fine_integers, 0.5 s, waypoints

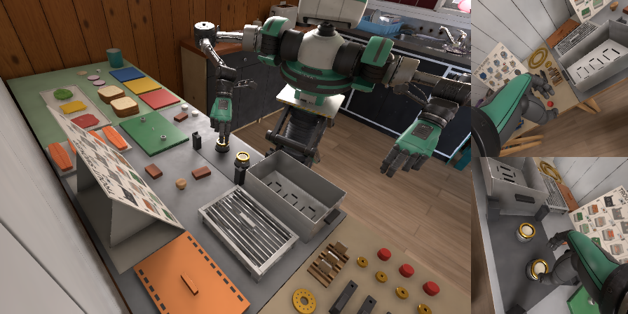R 473 -172 83, 0 0 -100, 88 47 0, 63, tips 15 8 124, 24 85 126, 6 86 125, -10 39 64, -21 38 58. L 481 361 211, 0 1 -100, -97 26 0, 29, tips 15 -25 124, 24 -69 126, 6 -69 126, -10 -40 66, -21 -39 59. Base. Camera 1133 233 638, -67 -36 -65, -52 85 7
47279,-17213,8311,16226,26889,56,6263,1486,781,12449,2368,8518,12559,621,8569,12514,-1008,3920,6415,-2107,3848,5781,48062,36150,21146,-19081,24926,100,2935,1500,-2469,12419,2408,-6917,12552,586,-6892,12571,-950,-4032,6564,-2118,-3945,5933,0,0,0

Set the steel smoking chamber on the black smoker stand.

57487,-2401,13184,22241,22226,33,6250,1490,821,12450,2363,8512,12561,620,8551,12512,-1006,4031,6600,-2115,3862,5924,50058,23231,12523,-18902,25110,160,3040,1508,-2390,12429,2418,-6952,12558,584,-6926,12580,-956,-3984,6508,-2132,-3938,5883,-9,9,0
